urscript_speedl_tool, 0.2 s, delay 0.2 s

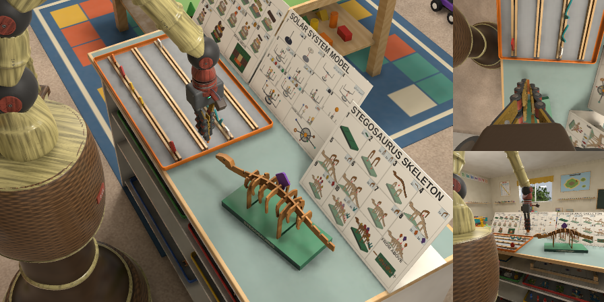R -67 1293 1260, -1 100 1, 83 0 56, 4. Camera 1466, -1 74 67, 100 1 0

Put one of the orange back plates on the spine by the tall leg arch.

speedl(in_tool([-0.216, 0.041, -0.080, 0.00, -0.01, -0.11]), a=5)
rq_move(255)
